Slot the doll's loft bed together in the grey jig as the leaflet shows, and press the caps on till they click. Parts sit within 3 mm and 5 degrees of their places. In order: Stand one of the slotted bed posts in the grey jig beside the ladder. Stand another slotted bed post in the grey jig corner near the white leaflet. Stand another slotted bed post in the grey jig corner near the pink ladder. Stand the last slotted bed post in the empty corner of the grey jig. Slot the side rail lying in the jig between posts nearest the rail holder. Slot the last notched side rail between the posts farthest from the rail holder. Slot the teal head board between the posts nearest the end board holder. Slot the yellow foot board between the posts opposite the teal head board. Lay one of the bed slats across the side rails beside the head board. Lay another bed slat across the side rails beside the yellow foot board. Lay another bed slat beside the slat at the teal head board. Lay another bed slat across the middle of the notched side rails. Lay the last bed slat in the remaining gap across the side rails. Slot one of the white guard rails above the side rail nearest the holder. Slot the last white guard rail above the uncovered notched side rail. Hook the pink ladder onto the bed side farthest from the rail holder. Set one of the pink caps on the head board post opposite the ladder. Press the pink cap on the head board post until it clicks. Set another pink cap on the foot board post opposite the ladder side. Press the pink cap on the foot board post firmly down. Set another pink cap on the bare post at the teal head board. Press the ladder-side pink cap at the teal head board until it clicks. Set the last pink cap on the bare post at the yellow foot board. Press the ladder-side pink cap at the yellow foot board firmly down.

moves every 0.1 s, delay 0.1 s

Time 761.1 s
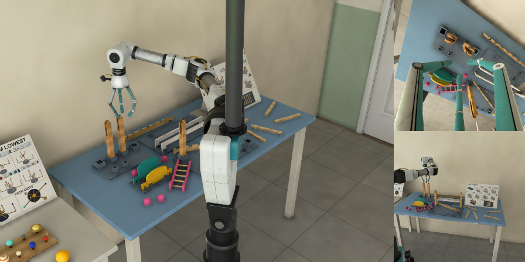C531 R407765713500600500570500571044t500472700i524514700m475514700e498706700

R457504490
R468505493
R480504495
R488503497
hold
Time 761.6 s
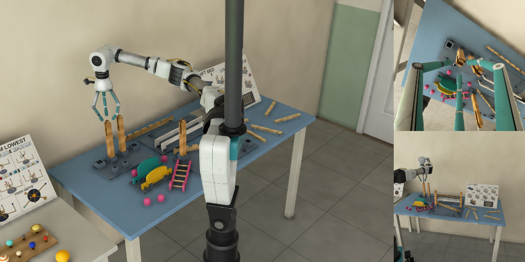C531 R391767710500600500570500571044t500472700i524514700m475514700e480706693

R499500498500500500500
hold
R501498498
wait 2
R501501499
R501505499
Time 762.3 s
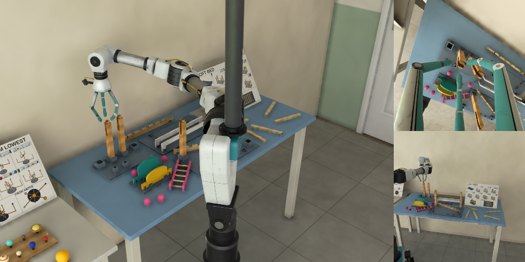C531 R390767710500600500570500571044t500472700i524514700m475514700e478706692

R501513499
R501521498
R501530498
R501536498
R501541499
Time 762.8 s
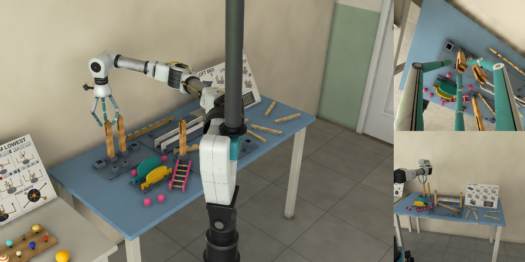C531 R390776710500600500570500571044t500472700i524514700m475514700e478709692

R500543499
R500543499
R500542498
R501537498
R501531498
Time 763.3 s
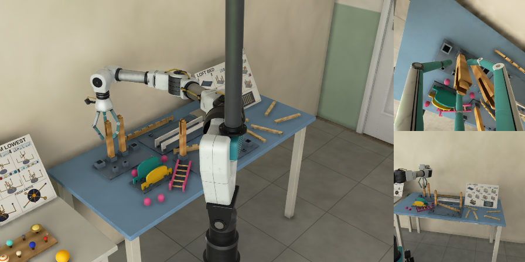C531 R390794710500600500570500571044t500472700i524514700m475514700e478716691

R501524499
R501518499
R501511499
R501506499
hold
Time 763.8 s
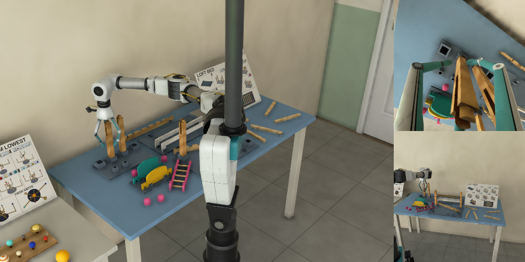C531 R390803710500600500570500571044t500472700i524514700m475514700e478721690

hold
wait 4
R503498499
hold
hold
hold
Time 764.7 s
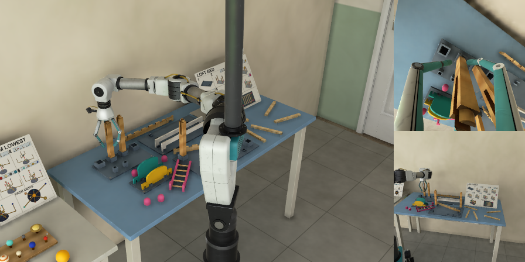C531 R390804710500600500570500571044t500472700i524514700m475514700e478721691

hold
Rt500511500i489493500m511493500
Rt500511501
Rt500511500
Rt500508499i494497499m505498499
Rt500506499i491497498m509498498
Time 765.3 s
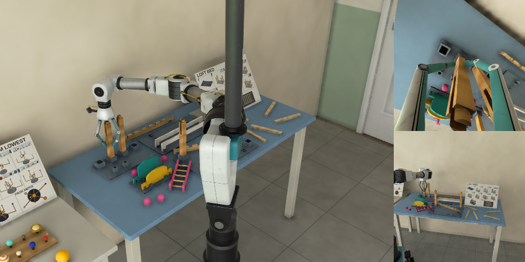C531 R390803710500600500570500571024t500483700i517508700m483508700e478721691

Ri488497498m512498498
Rt500505500i486497497m515497497
Rt500507499i483497495m517496496
Rt500508499i481496494m519495495
hold
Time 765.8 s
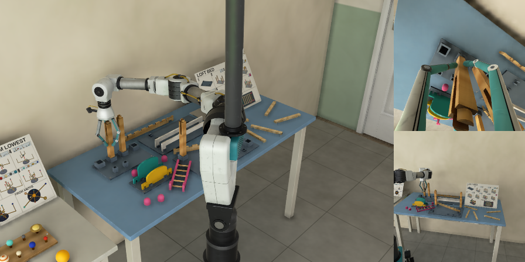C531 R390803710500600500570500571019t500489700i516509701m484509701e478721691

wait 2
R501495499
R501489499
R501477499
R502466498
R506453495
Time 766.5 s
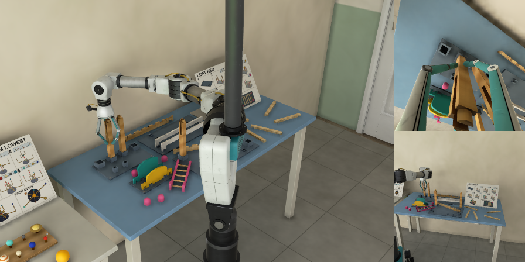C531 R390800710500600500570500571019t500490701i516510701m484510701e478720691

R512447491
R524446486
R537452480
R551461474
R561471470
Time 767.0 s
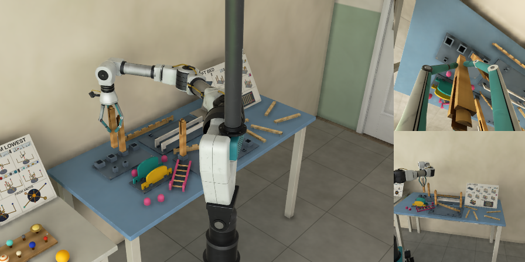C531 R398780706499600500570500571019t500490701i516510701m484510701e486713696

R570480468
R576488468
R579493470
R580497473
R580499476
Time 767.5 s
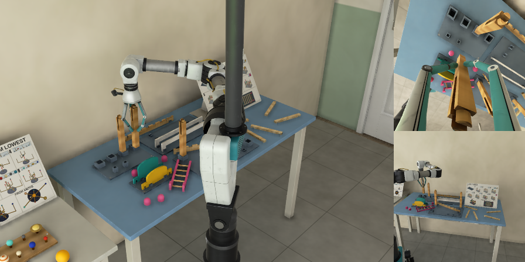C531 R427773694499600501570500571019t500490701i516510701m484510701e513709703

R581500479
R582502482
R583506486
R583514489e583477478
R583522492e581478471
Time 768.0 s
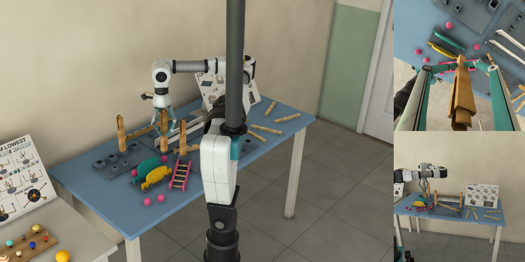C531 R461775687499600501570500571019t500490701i515510701m484510701e546703702

R580530495499501499500
R576536498
R568536500
R559532501
R547525502
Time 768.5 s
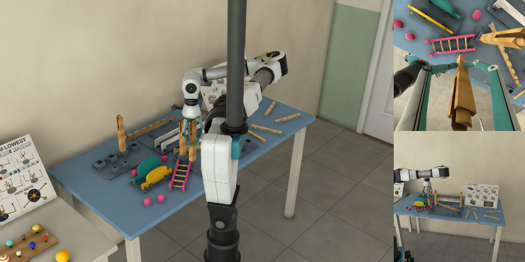C531 R492788686500600500571500571019t500490701i515510701m484510701e576694689

R535518502e525492479
R523511501
R514506501
R507503500
hold
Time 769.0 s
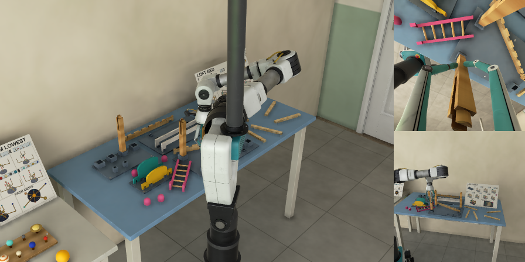C531 R504795687500600500571500571019t500490701i515510701m484510701e587689680

hold
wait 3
R499499499
R498499499
hold
hold
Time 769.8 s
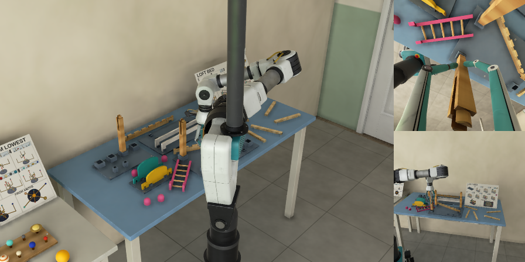C531 R505796687500600500571500571019t500490701i515510701m484510701e587689680

hold
R499500499499499500500
R499501499499499499500
R499502499498499499500
R499501499498499499500
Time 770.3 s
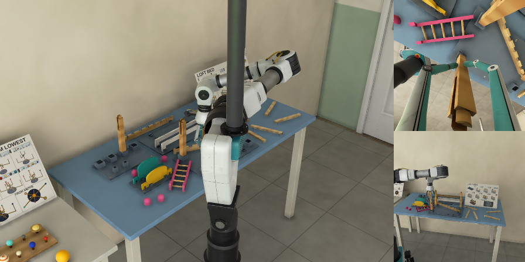C531 R504796687500600499570500571019t500490701i515510701m484510701e586690681

hold
R500500499
hold
R500499499
hold
hold
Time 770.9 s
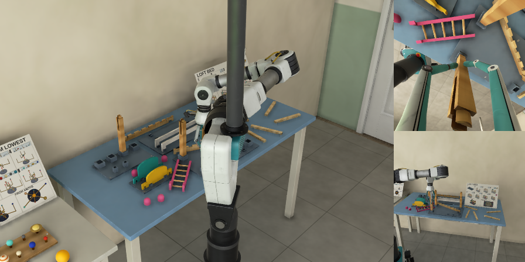C531 R504797687501600497570501572019t500490701i515510701m484510701e586690681

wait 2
R500500499
R500502499
R500504499
R500506499
R500506499
R500506499
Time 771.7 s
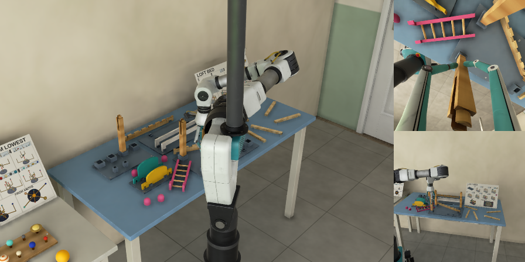C531 R504798687501600497570501572019t500490701i515510701m484510701e585690682

R500506499
R500506498
R500506498
R500506498
R500506499
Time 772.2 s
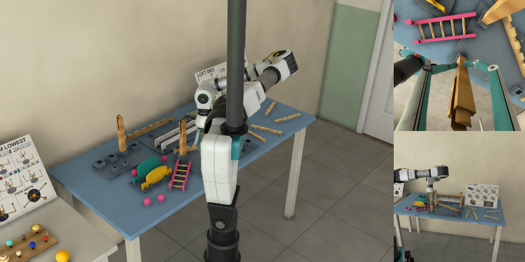C531 R504801687501600497570501572019t500490701i515510701m484510701e584690683

R500506499
R500504499
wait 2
Rt500499499i498498499m502498499
Rt500500499i499499500m501499500
Rt500500501i500501500m500501500
Rt500500501i500501500m500501500
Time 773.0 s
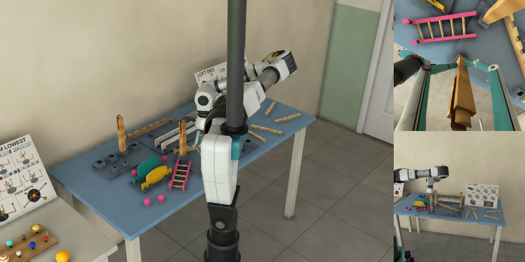C531 R504803687501600497570501572021t500489700i517510701m483509702e583690684

Rt500498500i501501500m499502500
Ri501501500m498502500
R500495499t500493499i504503499m496503499
R500490499t500488500i507504499m494503499
R500479498t500486500i510505499m492504499e509500493
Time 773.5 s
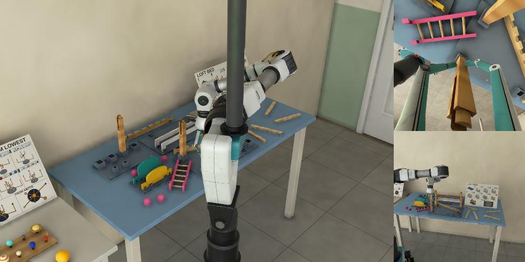C531 R504803687501600497570501572030t500483700i520512701m479513701e583690684

R500469498t500491499i506503499m496502499
R499457498i501500499m499500499
R500449499i497498499m501499499
R499444499i498498500e512496488
R500443498m501500500
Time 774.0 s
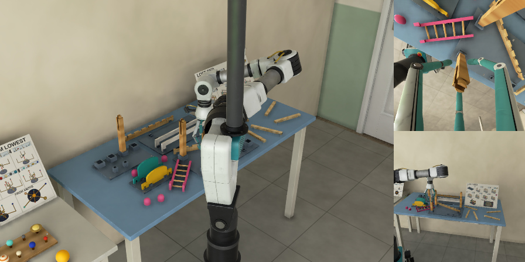C531 R504788687501600497570501572045t500472699i525515699m475514700e587689680

R500448498
R499455499
R495464500
R489473503
R478482507
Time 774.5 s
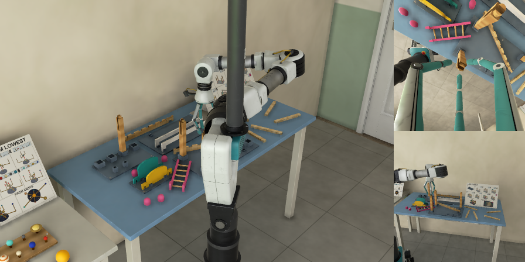C531 R504769687501600497570501572044t500472699i525514699m476515700e591687676

R466489510e469509528
R453494515e457514536
R443497518501500500500e447518540
R435498521e439520540
R431499522e432524538
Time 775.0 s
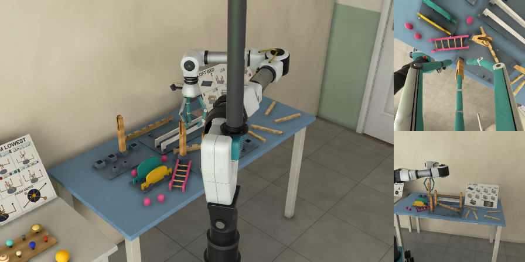C531 R487766693501600497570501572044t500472699i525514699m476515700e578690687

R429499523
R428499523
R428499522502500501500
R428499522
R429499522
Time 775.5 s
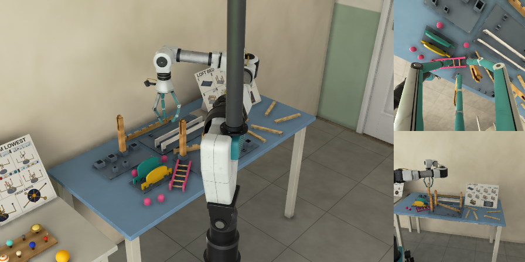C531 R458766703501600498570501572044t500472699i525514699m476515700e548701701

R429498523
R429498523
R430498523502500501500
R432499521
R436500520e434503488
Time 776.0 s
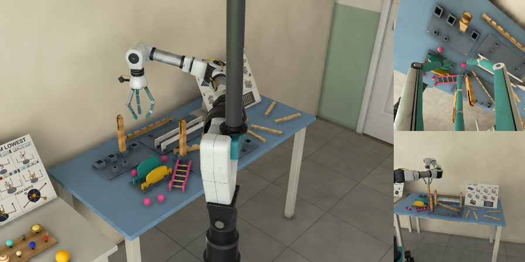C531 R428766714501600498570501572044t500472699i525514699m476515700e517710704

R444502518
R452504516
R463504513
R472504509
R483502506502500501500
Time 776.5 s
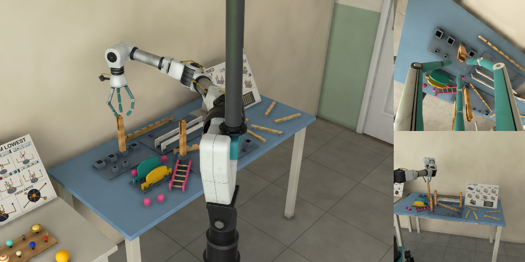C531 R406768721501600498570500572044t500472699i525514699m476515700e492710698

R490501503
hold
hold
hold
hold
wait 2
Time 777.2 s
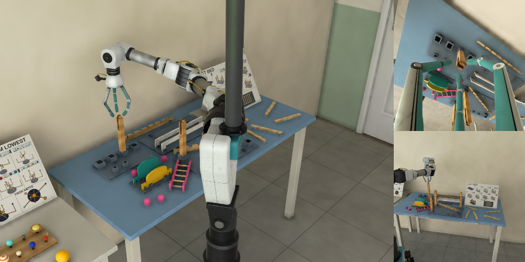C531 R402769723500600500570500572044t500472699i525514699m476515700e487710696

hold
R502498498
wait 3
R501501499
R501505499
R501513499
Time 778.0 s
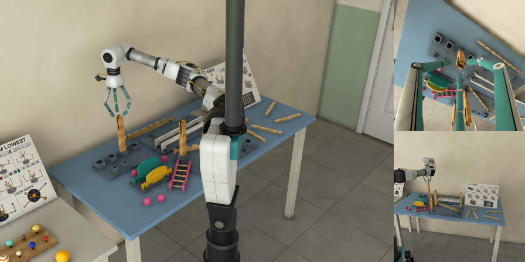C531 R403769723500600500570500572044t500472699i525514699m476515700e487710697

R501520498
R502529498
R502535498
R501540499
R501543499
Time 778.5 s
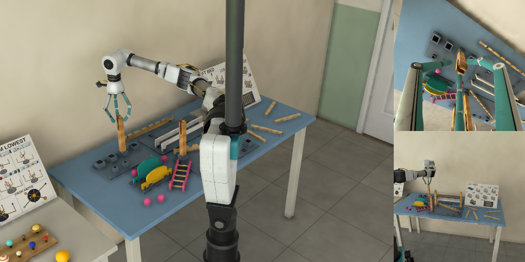C531 R403778722501600500570500572044t500472699i525514699m476515700e488714696

R501543498
R501541498
R501536498
R501531499500501501500
R501524498
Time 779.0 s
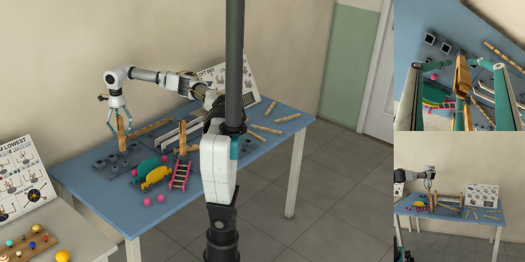C531 R403796723501600500570500572044t500472699i525514699m476515700e488721696

R501517498
R501511498
R501506499
hold
hold
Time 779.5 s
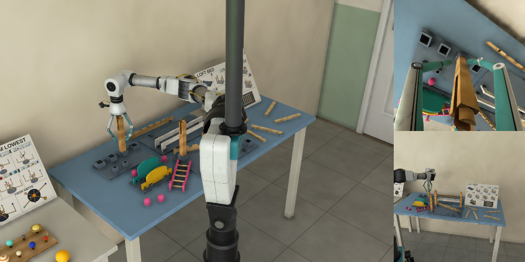C531 R403804722500600500570500571044t500472699i525514699m476515700e488724695

hold
Rt500511500i489494500m511493500
Rt500510501
Rt500510501i491495500
Rt500509500i494497500m505497500
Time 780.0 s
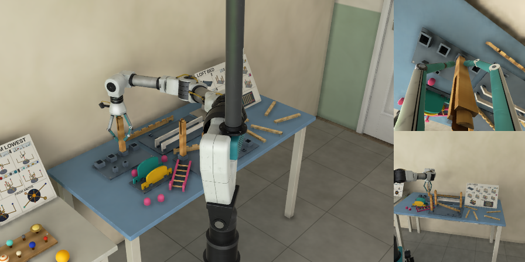C531 R403804723500600500570500571025t500481700i517509700m483509700e488724695

Ri491497498m508497498
Ri487497497m511497497
Rt500504499i485496496m513497496
Rt500506498i482496495m516497495
Rt500507498i481495494m517497494
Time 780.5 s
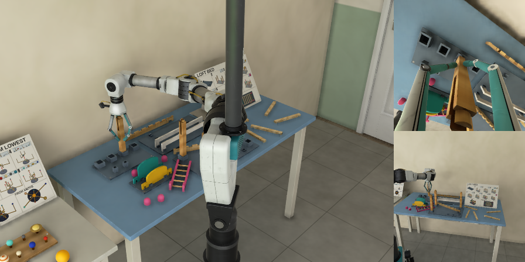C531 R403804723500600500570500571020t500487700i516508700m484508700e488724695

hold
hold
R501494498
R501489498
R501478498
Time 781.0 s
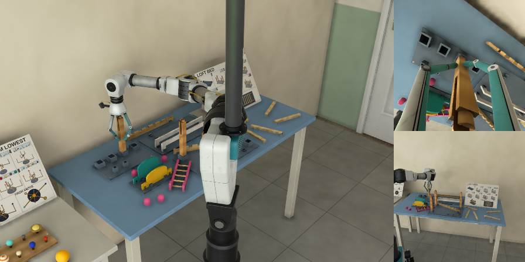C531 R403804723500600500570500571019t500489700i516509700m484509700e488724695

R502469498
R506462499
R513461500
R526466502
R540473504
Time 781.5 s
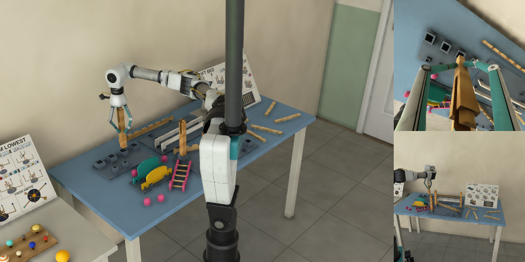C531 R405791723500600500570500571019t500489700i515509700m484509700e491720697

R555482506
R566488508
R575493509
R580495509
R582497510
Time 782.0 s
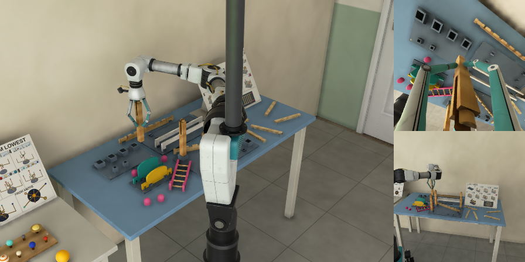C531 R429785726499600500570500571019t500489700i515509700m484509700e513715703

R583497509499499499500
R583498509
R583498509
R583498510e565463484
R583498510e560463480
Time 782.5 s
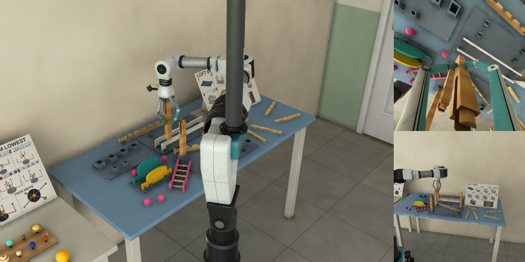C531 R463785731500600500570500572019t500489700i515509700m484509700e545703702

R583498510e558466476
R583498510e554468473
R583498510e550472471
R583498510e546476470
R583500510e542481470
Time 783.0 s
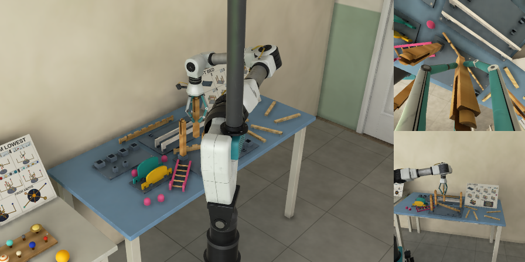C531 R497785735500600500570500572019t500489700i515509700m484509700e569688692

R583502510e539486470
R584506509e535491471
R583509509e532497473
R580514509
R575517509
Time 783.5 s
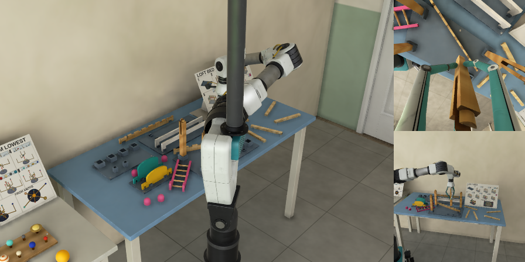C531 R532788740500600500570500572019t500489700i515509700m484509700e586681678

R566518508
R557515507
R544512505
R533508504
R521505502
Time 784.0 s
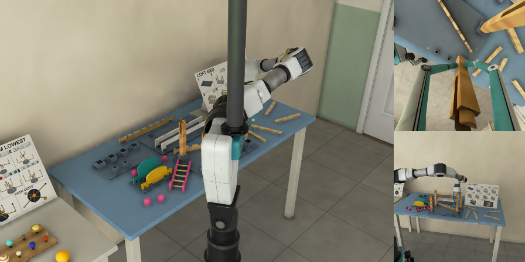C531 R556795743500600499570501572019t500489700i515509700m484509700e595683671

R513502501
hold
R502499499
R500499499
hold
R499499499500499500500
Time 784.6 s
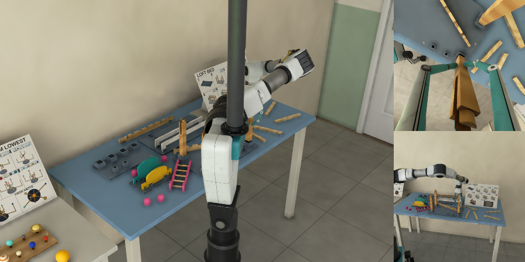C531 R561796744500600499570500572019t500489700i515509700m484509700e596684670

hold
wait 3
R498499499
hold
R498500500
hold
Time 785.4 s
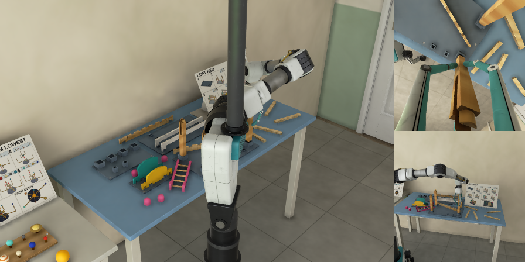C531 R561796744500600499569500572019t500489700i515509700m484509700e596684670

R499500499
R499501499
R499503498
R499505499
R499506499e498510505
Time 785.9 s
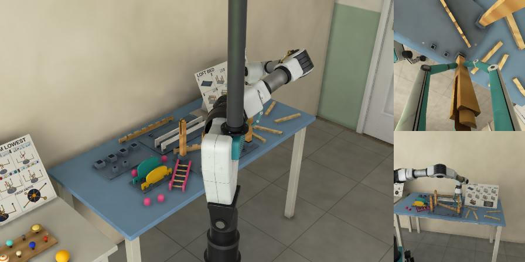C531 R561797744500600499569500572019t500489700i515509700m484509700e596684670

R499506499e498511505
R499506498
R500498499t500500499i496498499m504498500
Ri494496498m506497500
R500497499i491496496m509496499
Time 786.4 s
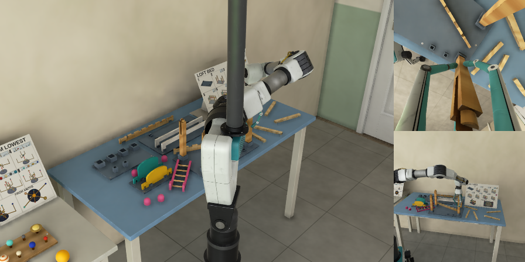C531 R561798744500600500569500572019t500489699i516509700m484509700e596686671

Rt500502500i489495495m512495497
Rt500504500i486496495m515495496
Rt500506500i484497495m517496494
hold
R500497498
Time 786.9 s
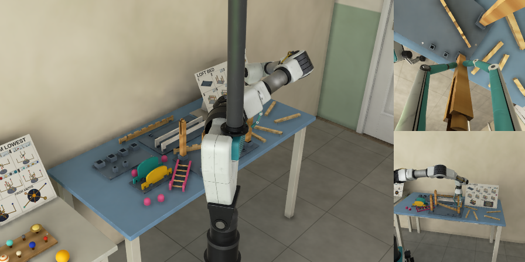C531 R561798744500600499569500572019t500488700i516507699m484507701e596685670

R500498499t500501498i497500500m504500498
R500500499i495499500m506500497
R499503499t500502497i492498500m509499496
R499505499i489497498m512497496
R499506498i485496496m514496496
